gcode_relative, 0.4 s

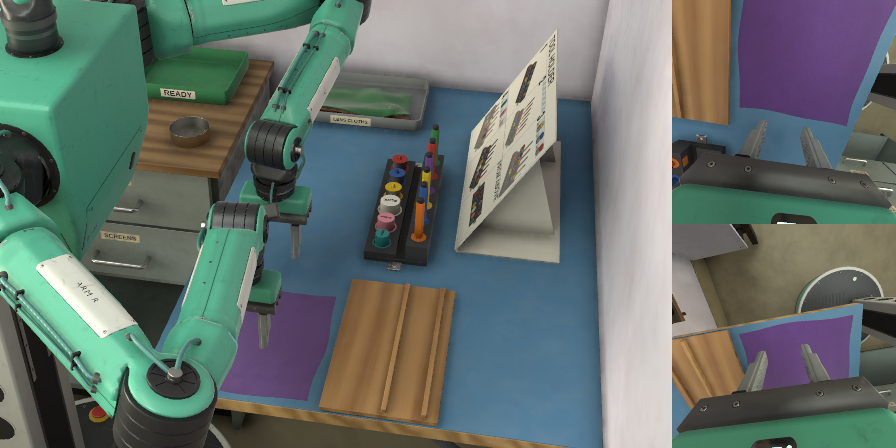R 370 -116 107, -1 -1 -100, -100 0 1, 50. L 370 103 106, 0 0 -100, -100 0 0, 50. Base. Camera 713 -1172 1158, -15 78 -60, 98 19 0

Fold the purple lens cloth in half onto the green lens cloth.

T1 G91 G1 X-18.8 Y2.4 Z-33.9
T2 G91 G1 X-19.5 Y-2.9 Z-34.0
